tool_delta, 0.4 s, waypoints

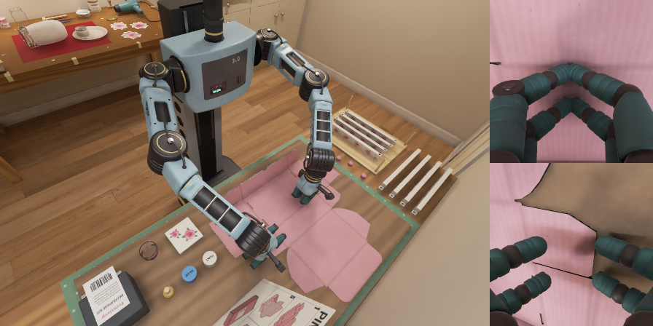R 118 763 279, 29 93 24, -71 38 -59, 36, tips 19 -26 110, 19 26 110, -19 26 111, -19 -26 110. L 262 758 466, 0 100 0, -77 0 -64, 0, tips 19 3 129, 19 -6 129, -19 -4 129, -19 5 129. Base. Camera 782, 5 77 64, 100 -6 0

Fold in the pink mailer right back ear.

R502493512500500500500t500500500i500500500m500500499r500500500 L502500513500500500500t500474483i500538470m500536470r500463471 B500500500
